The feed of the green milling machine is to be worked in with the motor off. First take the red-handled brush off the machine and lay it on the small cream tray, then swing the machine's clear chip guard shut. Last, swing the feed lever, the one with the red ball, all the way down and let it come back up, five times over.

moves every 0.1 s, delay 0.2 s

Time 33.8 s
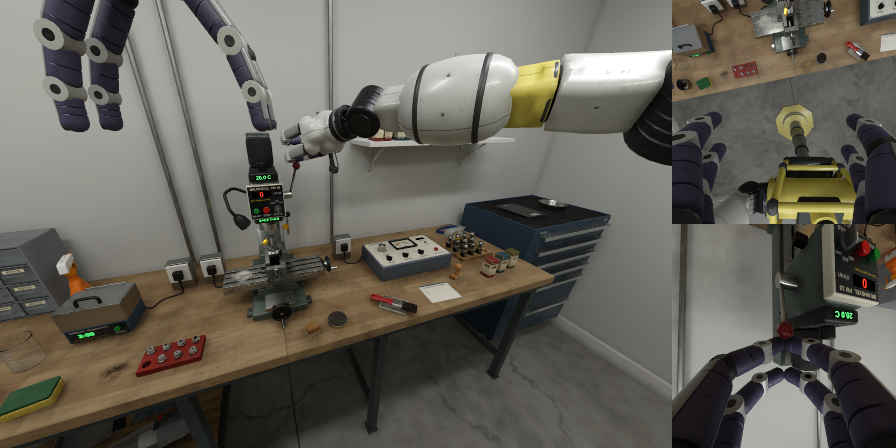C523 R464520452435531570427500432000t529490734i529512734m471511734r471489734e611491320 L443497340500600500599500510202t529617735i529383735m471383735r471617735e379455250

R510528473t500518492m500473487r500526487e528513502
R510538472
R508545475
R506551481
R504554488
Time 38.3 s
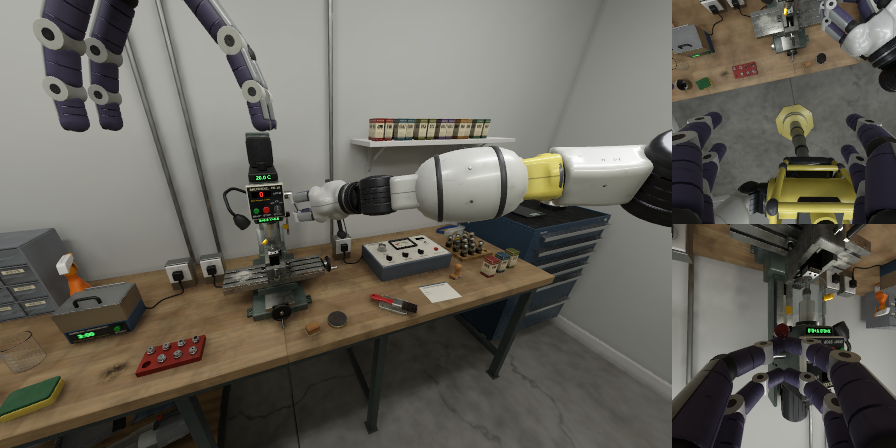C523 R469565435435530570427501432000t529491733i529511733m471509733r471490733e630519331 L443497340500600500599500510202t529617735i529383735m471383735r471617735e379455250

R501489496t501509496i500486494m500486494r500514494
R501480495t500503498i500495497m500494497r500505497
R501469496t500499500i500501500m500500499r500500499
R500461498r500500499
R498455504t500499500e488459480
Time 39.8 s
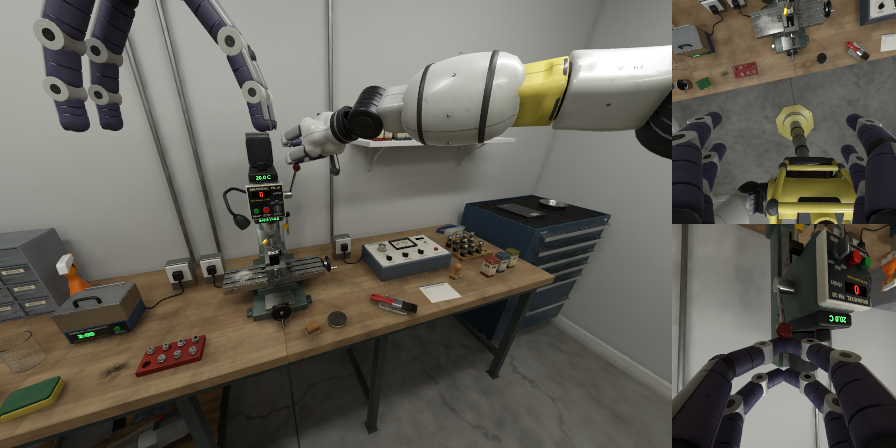C523 R463520452435532569427500432000t529491732i529510732m471509732r471489732e611494322 L443497340500600500600500510202t529617735i529383735m471383735r471617735e379455250

Rt500515494i500477490m500477490r500523490
Rt500518492i500474488m500474488r500526488
R500500500t500518492
R500499499
R501494497
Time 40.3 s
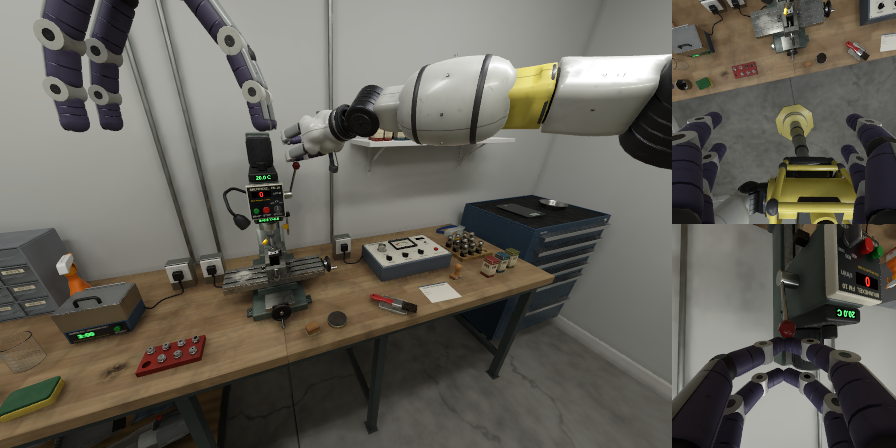C523 R463520454435531570427500432000t529491733i529511733m471508733r471489733e610494323 L443497340500600500599500510202t529617735i529383735m471383735r471617735e379455250

R503488494t500517492i500475488m500475488r500526488e503493494
R509482486t500504496i500489493m500489493r500512493
R516480478t500481501i500514500m500516500r500486500
R526487471t500471501i500524501m500529501r500469501e530486479
R534494466t500475502i500527503m500527502r500467503
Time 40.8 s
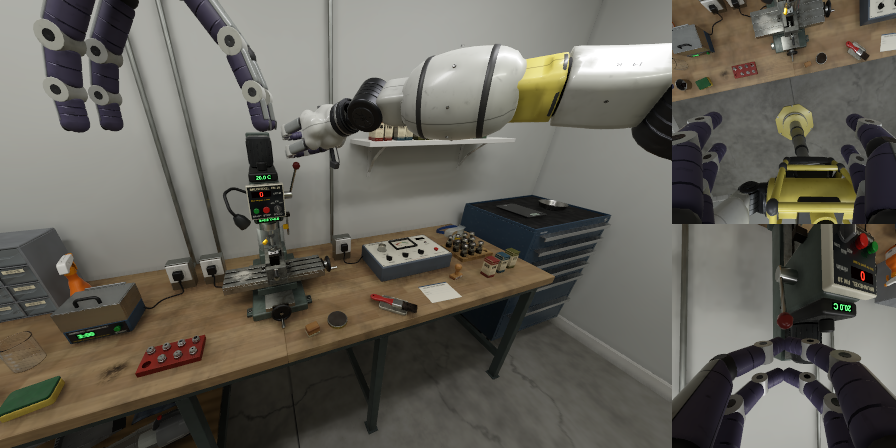C523 R466514450436530570426500432000t529490733i529510732m471509733r471489732e615490318 L443497340500600500599500510202t529617735i529383735m471383735r471617735e379455250

R537497463t500481501i500524502m500524502
R537498463i500513501m500512501r500492501e544495474
R532498467t500495500r500498500e537497477
R527499471e533500480
R520500480
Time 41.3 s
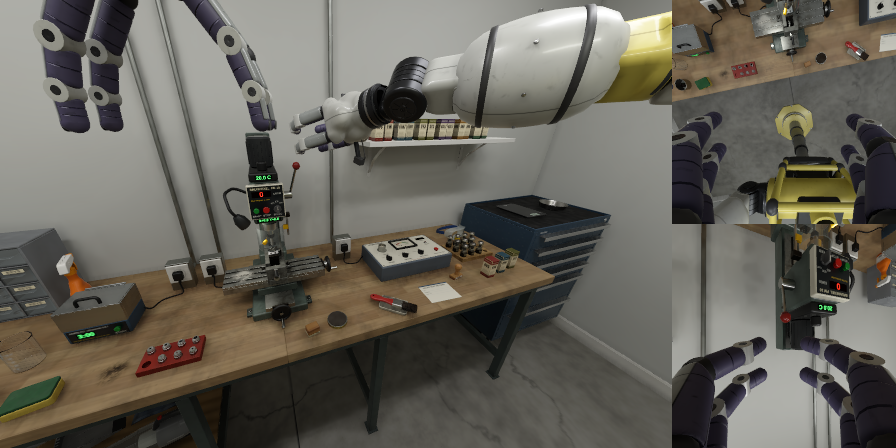C523 R484510431436529571426500433060t529456735i529543735m471543735r471456735e636484303 L443497340500600500599500510202t529617735i529383735m471383735r471617735e379455250

R513501487
R505502494t500501500i500499500m500499500r500501500
hold
hold
R500500500
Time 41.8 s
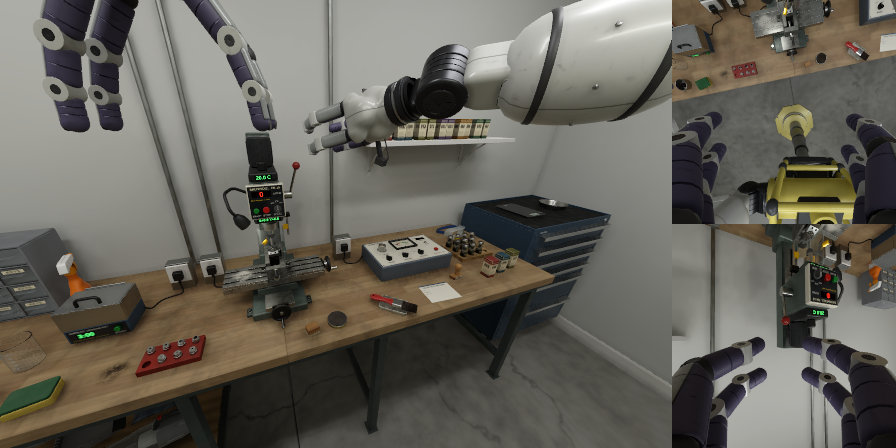C523 R492509423436530570426500432060t529457734i529543735m471543735r471456735e644485298 L443497340500600500599500510202t529617735i529383735m471383735r471617735e379455250

hold
hold
hold
hold
hold
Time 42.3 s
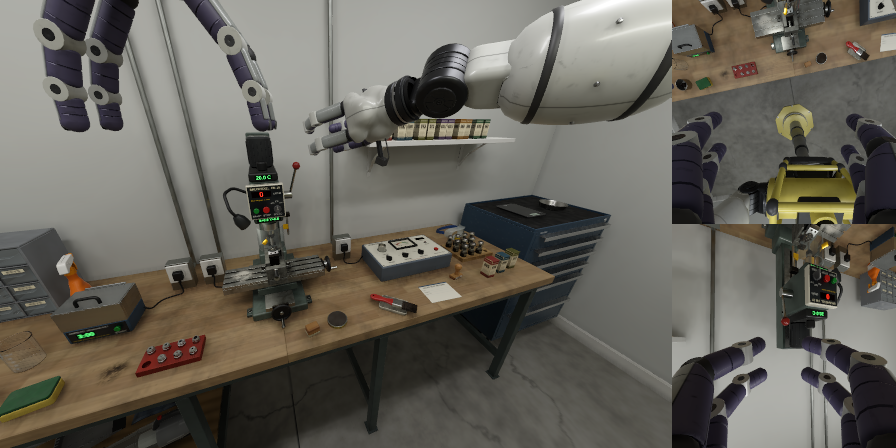C523 R492509423435531570427500432059t529457734i529542735m471543735r471457735e644485298 L443497340500600500600500510202t529617735i529383735m471383735r471617735e379455250

hold
hold
hold
hold
hold
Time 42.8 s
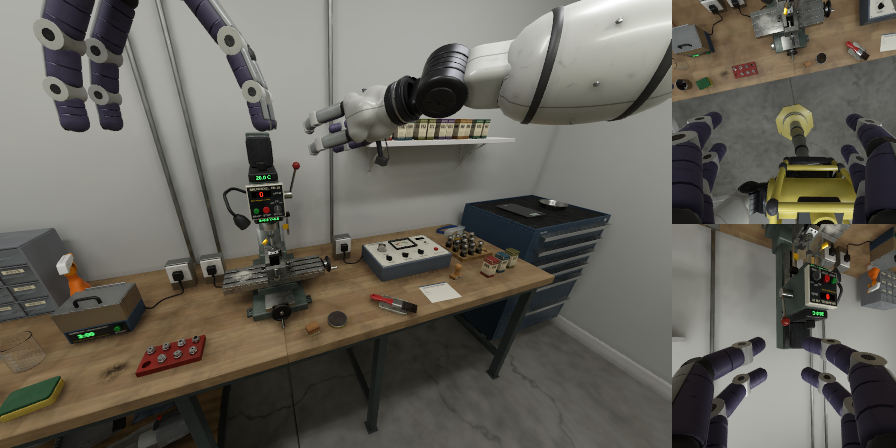C523 R492509423435531570427500432059t529457734i529542735m471543735r471457735e644485298 L443497340500600500600500510202t529617735i529383735m471383735r471617735e379455250

hold
hold
hold
hold
hold
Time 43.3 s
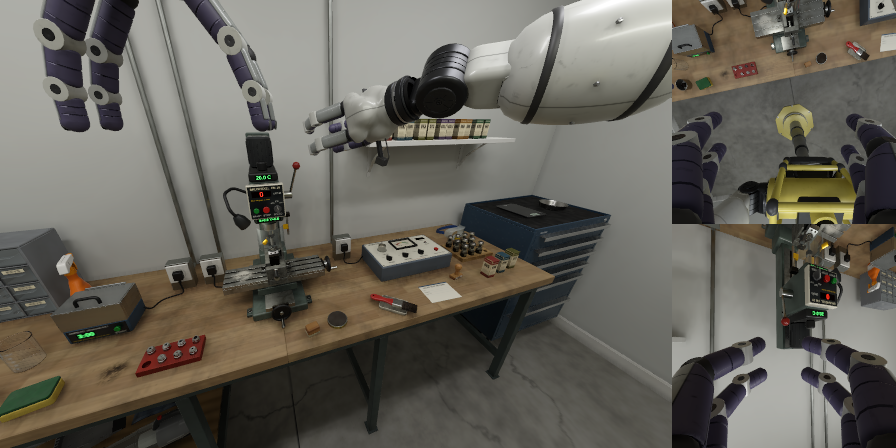C523 R492509423436531570427500432059t529457734i529542735m471543735r471457735e644485298 L443497340500600500600500510202t529617735i529383735m471383735r471617735e379455250

done
